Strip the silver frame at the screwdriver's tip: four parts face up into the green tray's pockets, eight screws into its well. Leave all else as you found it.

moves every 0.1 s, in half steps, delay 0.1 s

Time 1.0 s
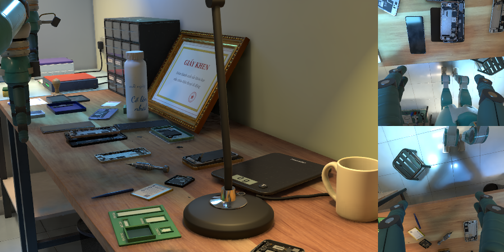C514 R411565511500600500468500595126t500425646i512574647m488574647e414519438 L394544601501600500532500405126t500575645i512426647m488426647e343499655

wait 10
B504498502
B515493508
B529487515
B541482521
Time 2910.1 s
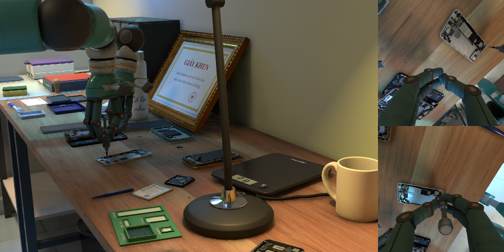C514 R449580543500600500424500435004t500489645i512510646m488511645e447511469 L450583581481595477467471410000t500504644i512496646m488496646e388524608

R498500498500602500500e500496498
R500500498500602500500
R500500498500604500500
R500502498500604500500
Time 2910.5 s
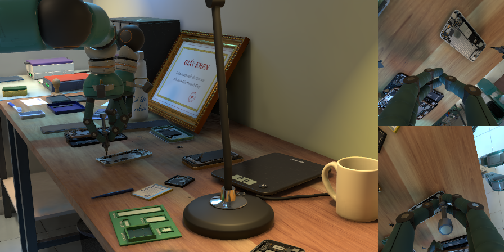C514 R449580542499600500400499505004t500489645i512510646m488511645e447510468 L450583581481595477467471410000t500504644i512496646m488496646e388524608

R498500498500604500500e500492500
R498498498500604500500
R498498500500602500500
R498500500500602500500
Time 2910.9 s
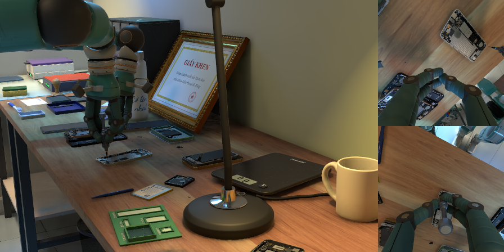C514 R448580542500600500425500566004t500489645i512510646m488511645e448510468 L450583581481595477467471410000t500504644i512496646m488496646e388524609

R498502500500604500500e500498500
R498500500500604500500
R498498502500604500500
R498498502500602500500e499492506
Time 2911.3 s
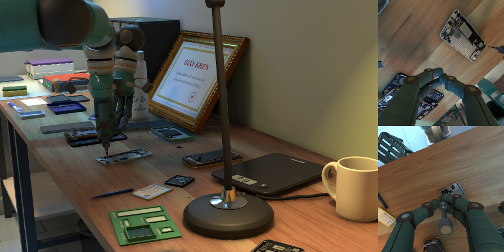C514 R448580542500600500500500600004t500489645i512510646m488511645e447510468 L450583581481595477467471410000t500504644i512496646m488496646e388524609

R498500502500602500500
R498500502500604500500
R498504500500604500500
R500500502500604500500e500498502
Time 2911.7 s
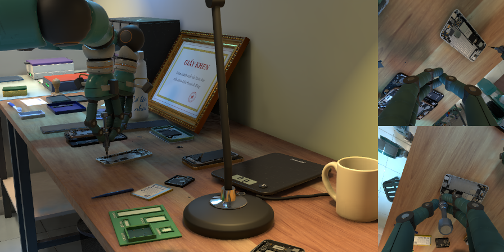C514 R447580543500600500569500572004t500489645i512510646m488511645e447509469 L450583581480595477467471410000t500504644i512496646m488496646e388524608

R500498502500602500500
R500498502500596500500
R500500502500562500500
hold
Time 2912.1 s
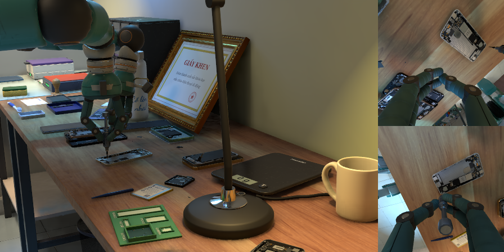C514 R448580543500600500599501517004t500489645i512510646m488511645e447509470 L450583581481595477467471410000t500504644i512496646m488496646e388524609

hold
hold
R500500500500544500500e500494500
R502500500500588500500
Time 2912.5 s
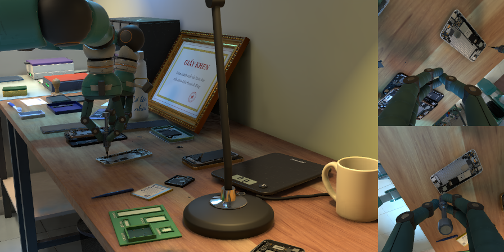C514 R448580543499600500600501503004t500489645i512510646m488511645e447508470 L450583581481595477467471410000t500504644i512496646m488496646e388524609

R502500502500606500500
R502498502500608498500e499492504
R502500500500608498500
R502500502502600500500 Lt500500499
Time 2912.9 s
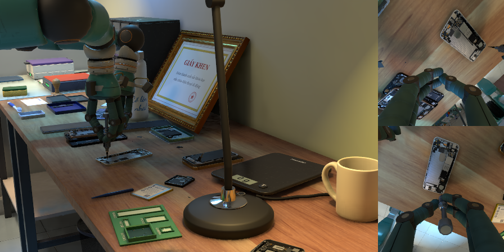C514 R448579543500600500573500432004t500489645i512510646m488511645e447507470 L450582581481595477467471410000t500504644i512496646m488496646e388524608

R502508500500562500500
R502510498500524500500
R498512498
R498510500 Lt500499500
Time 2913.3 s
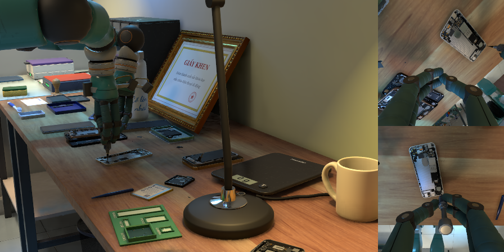C514 R448581543500600500550500414004t500489645i512510646m488511645e447508470 L450583581480595477467471410000t500505644i512497646m488496646e388524608

R500508500
hold
R500504500
R500504500
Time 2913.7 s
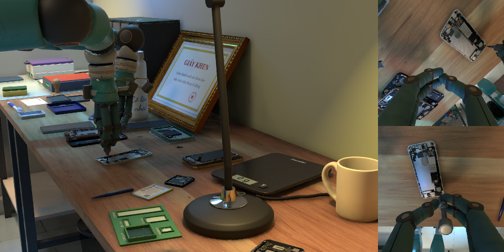C514 R448583543500600500551500414004t500489645i512510646m488511645e447509470 L450583581481595477467471410000t500505644i512497646m488496646e388524608

hold
hold
hold
hold
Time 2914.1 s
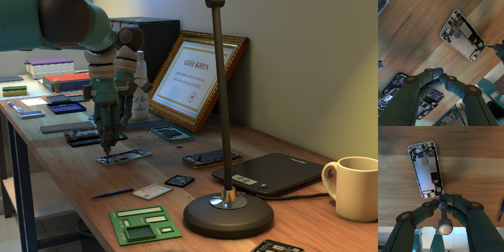C514 R448583543500600500551500414004t500489645i512510646m488511645e447509470 L450583581481595477467471410000t500505644i512497646m488496646e388524608

R500504500500468500500e500498500
R498504500500434500500
R498504498498410500500
R498504498498398500500e500500500
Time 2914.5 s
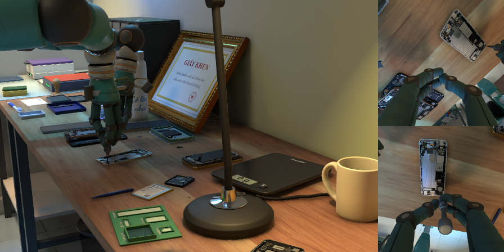C514 R448583543500600500580500440004t500489645i512510646m488511645e447509470 L450583581481595477467471410000t500505644i512497646m488496646e388524609

R498504498500392500500
R498504498500390500500
R497504496500388500500e500502498
R497504496498388500500
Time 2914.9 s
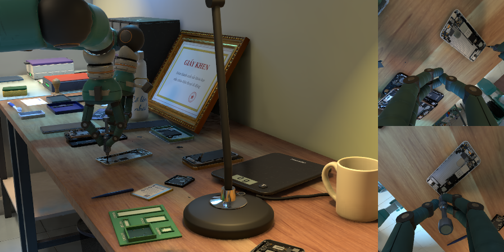C514 R448583543500600500600500505004t500489645i512510646m488511645e447510470 L450583581481595477467471410000t500505644i512497646m488496646e388524609

R500504498498390500500
R500504498500390500500
R499504496500390502500e500498498
R499504496498390502500
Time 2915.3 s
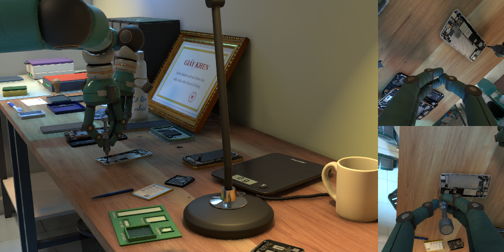C514 R447583542500600500557500582004t500489645i512510646m488511645e447510469 L450583581481595477467471410000t500505644i512497646m488496646e388524608

R502504498500390500500
R502504498500398500500
R500504498500434500500
hold
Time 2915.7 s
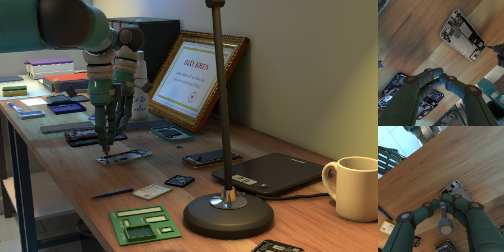C514 R448583542500600500497500600004t500489645i512510646m488511645e447510469 L450583581481595477467471410000t500505644i512497646m488496646e388524608

R500504498
hold
hold
R500504500498468500500
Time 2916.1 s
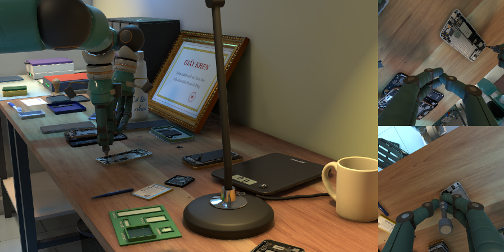C514 R447583542500600500492500600004t500489645i512510646m488511645e447510468 L450583581481595477467471410000t500505644i512497646m488496646e388524608

R502504498498436500500e500498502
R502504498500412500500
R502504498500398500500
R502504498498390500500e500500500 Lt500499500
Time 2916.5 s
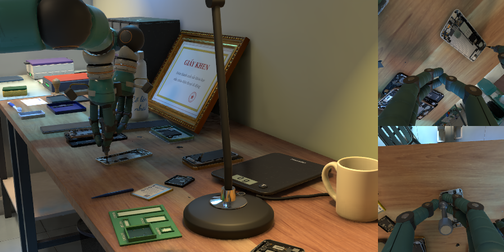C514 R448583542500600500438500578004t500489645i512510646m488511645e447511468 L450583581481595477467471410000t500505644i512497646m488496646e388524608

R502504500498390500500
R502504500500390502500
R502504500500390502500e500502500
R504504499498390500500
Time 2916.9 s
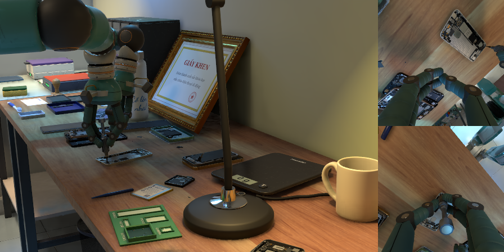C514 R448583542500600500402500519004t500489645i512510646m488511645e448511468 L450583581481595477467471410000t500504644i512497646m488496646e388524608

R502504502498390500500
R500504502500390500500
R500504502500390500500e500500502
R500504502500390500500
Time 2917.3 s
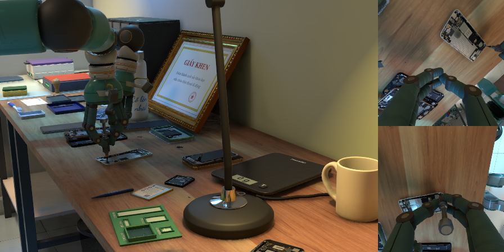C514 R449583542500600500424500435004t500489645i512510646m488511645e448511469 L450583581481595477467471410000t500504644i512497646m488496646e388524608

R500504502500396500500
R500504502500434500500
R500504500498474500500
hold
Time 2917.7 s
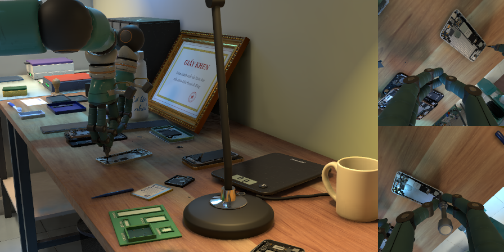C514 R449583543500600500464500407004t500489645i512510646m488511645e448512469 L450583581481595477467471410000t500504644i512497646m488496646e388524608

R500504500500500500500
hold
hold
hold
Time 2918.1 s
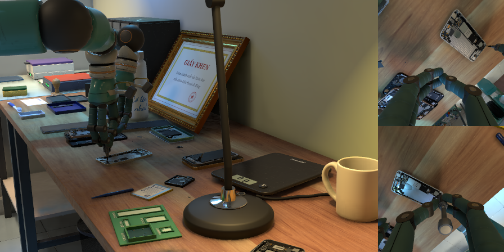C514 R449583543500600500465500407004t500489645i512510646m488511645e448512469 L450583581481595477467471410000t500504644i512497646m488496646e388524608

hold
hold
hold
hold
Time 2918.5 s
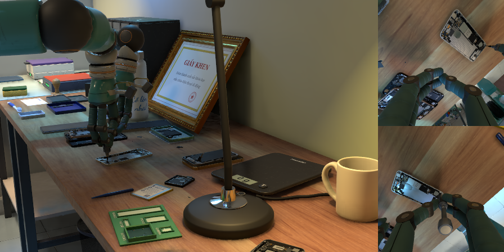C514 R449583543500600500464500407004t500489645i512510646m488511645e448512469 L450583581481595477467471410000t500504644i512497646m488496646e388524608

R500502500
R500496500
R500488500
R500480500500506500500
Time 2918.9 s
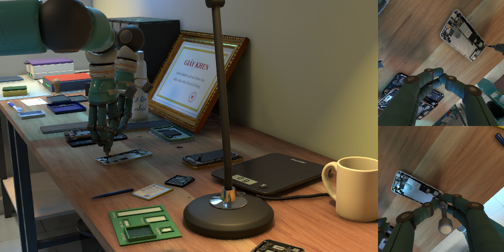C514 R449582543500600500465500407004t500489645i512510646m488511645e448511469 L450583581480595477467471410000t500504644i512497646m488496646e388524608

R500484500500542500500e499486496
R500494498500580500500e500488498
R500500498500600500500
R500500498500604500500
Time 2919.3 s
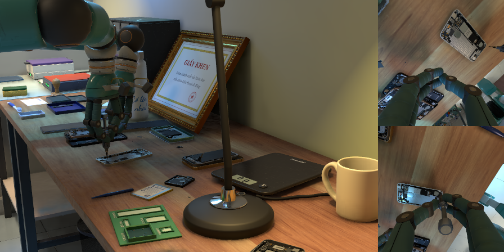C514 R449580542500600500432500427004t500489645i512510646m488511645e447509469 L450583581481595477467471410000t500504644i512497646m488496646e388524609

R500500498500604500500e499496496
R500500498500604500500
R500498498500602500500
R498502498500602500500e500496498
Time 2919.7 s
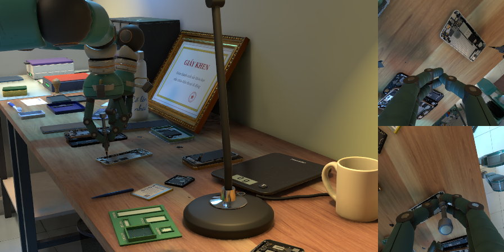C514 R449580542500600500400500495004t500489645i512510646m488511645e447509468 L450583581481595477467471410000t500504644i512497646m488496646e388524609

R498500500500604500500
R498500500500604500500
R498500498500604500500e500496498
R498500498500604500500
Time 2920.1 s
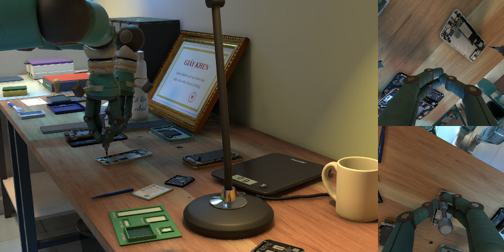C514 R448580542500600500431500572004t500489645i512510646m488511645e447508468 L450583581481595477467471410000t500504644i512497646m488496646e388524609

R498500500500602500500
R496500503500602500500e500496500
R498500502500604500500
R498500502500598500500
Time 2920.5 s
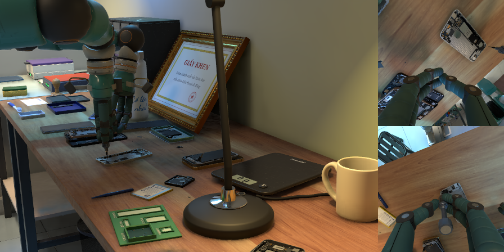C514 R448580542500600500490500599004t500489645i512510646m488511645e447508469 L450583581480595477467471410000t500504644i512497646m488496646e388524609

R500498500500562500500
R500500500
R500500500
hold
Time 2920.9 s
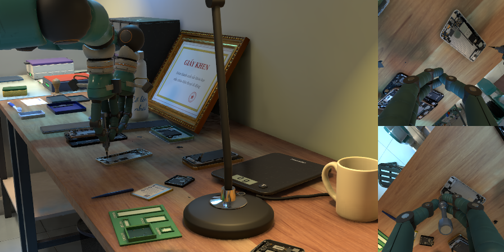C514 R448580542500600500527501596004t500489645i512510646m488511645e447508469 L450583581481595477467471410000t500504644i512496646m488496646e388524609

R500500500500506500500
R500500500500544500500e499490504
R500500502500582500500
R501498504502600498500
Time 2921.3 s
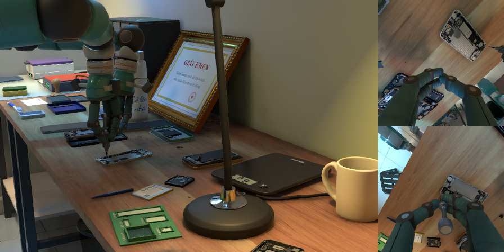C514 R448580542500600500555501584004t500489645i512510646m488511645e447507469 L450582581481595477467471410000t500504644i512497646m488496646e388524608

R498502502500606500500
R500500502500606500500e500496500
R500500502500606500500
R502498502500606500500
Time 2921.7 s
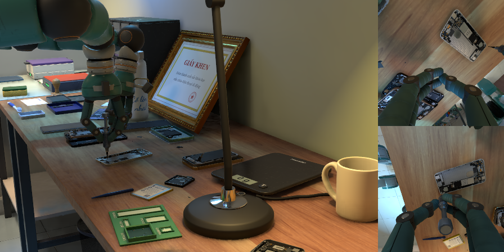C514 R448580543500600500598500521004t500489645i512510646m488511645e447507470 L450583581480595477467471410000t500504644i512496646m488496646e388525609

R502498502500606500500e499492504
R502500500500604500500
R502500500500606500500
R502502500500606500500
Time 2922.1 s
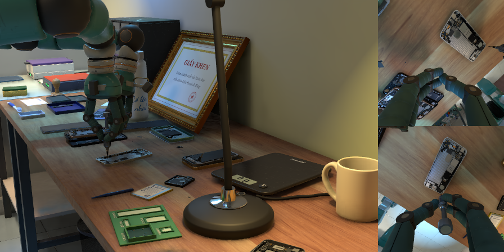C514 R448580543499600500589500455004t500489645i512510646m488511645e447505470 L450583581481595477467471410000t500504644i512497646m488496646e388524608

R502500502500598498500e499490504
R500506502500562498500
R500510502
R500514498500504500500
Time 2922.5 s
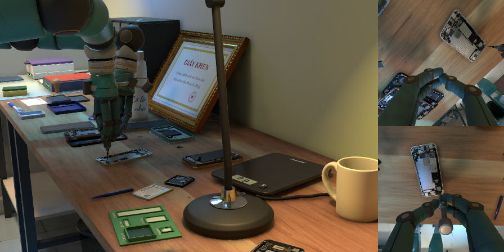C514 R448581543500600499551499414004t500489645i512510646m488511645e447505471 L450583581481595477467471410000t500504644i512497646m488496646e388524608

R500510500
R500506500
R500504500
R500504500
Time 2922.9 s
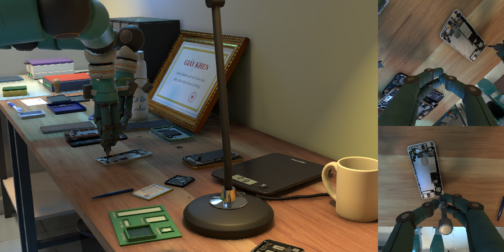C514 R448583543500600500551500414004t500489645i512510646m488511645e447506471 L450583581481595477467471410000t500504644i512497646m488496646e388524608

R500504500
hold
hold
R500500500
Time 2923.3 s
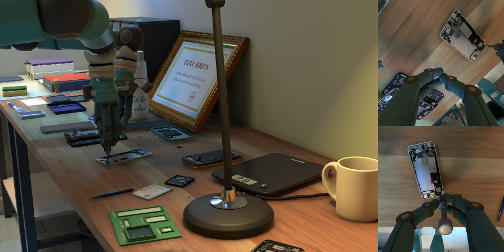C514 R448583543500600500551500414004t500489645i512510646m488511645e447506471 L450583581481595477467471410000t500504644i512497646m488496646e388524608

R500496500
R500496500
hold
R498500500
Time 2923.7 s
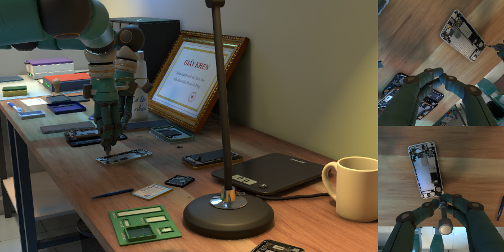C514 R448582543500600500551500414004t500489645i512510646m488511645e447506471 L450583581480595477467471410000t500504644i512497646m488496646e388524608

R498502500
R500504500
R500504500
R500504500
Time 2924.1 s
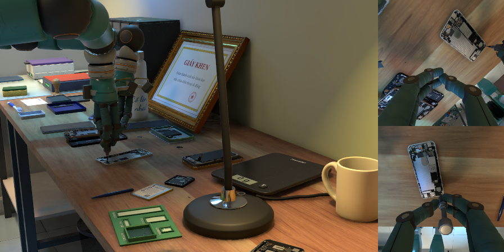C514 R448583543500600500551500414004t500489645i512510646m488511645e447506471 L450583581481595477467471410000t500504644i512496646m488496646e388524608

R500506500
hold
hold
hold
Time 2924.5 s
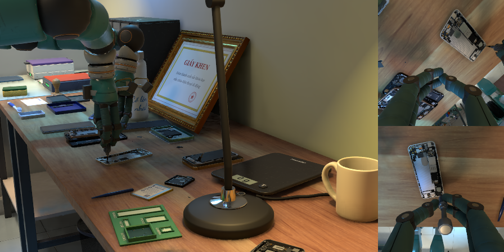C514 R448583543500600500551500414004t500489645i512510646m488511645e447506471 L450583581481595477467471410000t500504644i512497646m488496646e388524608

hold
hold
hold
hold
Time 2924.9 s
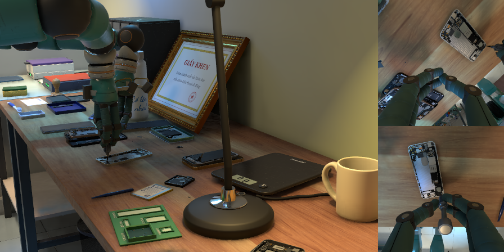C514 R448583543500600500551500414004t500489645i512510646m488511645e447506471 L450583581481595477467471410000t500504644i512497646m488496646e388524608

hold
hold
hold
hold
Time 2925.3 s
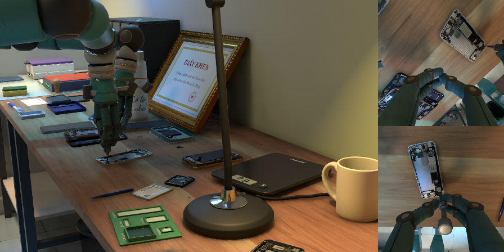C514 R448583543500600500551500414004t500489645i512510646m488511645e447506471 L450583581481595477467471410000t500504644i512497646m488496646e388524608

R500504500500468500500
R498504500500436500500
R498504498500412502500
R498504498498398502500e500502502
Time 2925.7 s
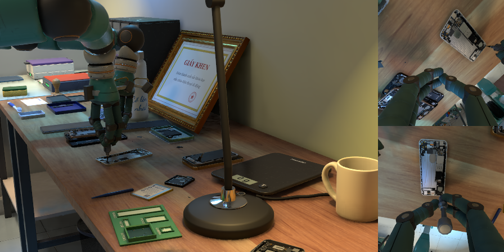C514 R448583543500600500574500433004t500489645i512510646m488511645e447507471 L450583581481595477467471410000t500504644i512497646m488496646e388524608

R498504498500390500500
R498504498500390500500
R497504496500390500500e500502500
R498504498500390500500
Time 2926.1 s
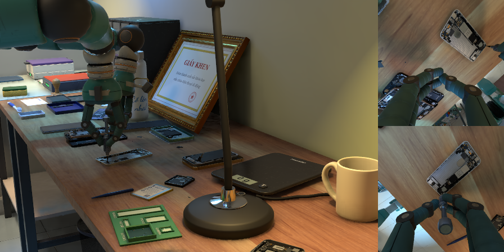C514 R447583543500600500599500515004t500489645i512510646m488511645e447507470 L450583581481595477467471410000t500504644i512497646m488496646e388524608

R499504496500390500500
R499504496498390500500
R499504496498390500500e500500502
R500504498498390500500
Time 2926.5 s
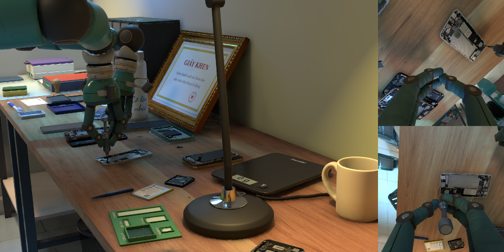C514 R447583542500600500558500582004t500489645i512510646m488511645e447508470 L450583581481595477467471410000t500504644i512497646m488496646e388524608

R501504496500388502500m500484493
R501504496500396502500
R501504496500434500500
hold
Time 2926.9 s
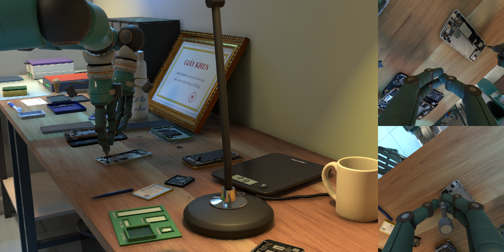C514 R448583542500600500494500600004t500489645i512510646m488511645e447509469 L450583581481595477467471410000t500504644i512497646m488496646e388524609

R500504498498494500500
hold
hold
hold
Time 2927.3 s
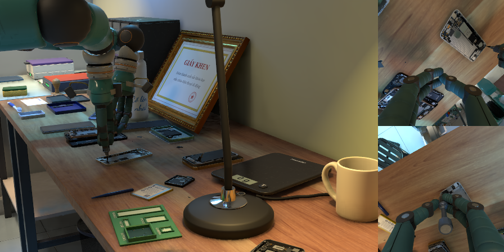C514 R448583542500600500491500600004t500489645i512510646m488511645e447509469 L450583581481595477467471410000t500504644i512497646m488496646e388524609

hold
R500504498500470500500e500496500
R500506498500436500500
R502504498498412500500
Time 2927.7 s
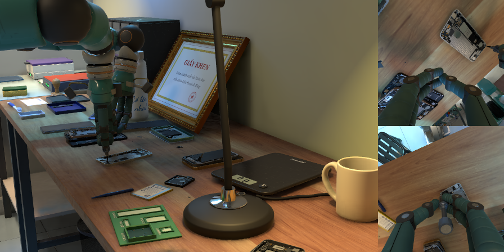C514 R448583542500600500470500595004t500489645i512510646m488511645e447508469 L450583581480595477467471410000t500504644i512497646m488496646e388525609

R504504497498398502500e500502500
R502506498498390502500
R502506498500388500500
R502506500500390500500e500504500
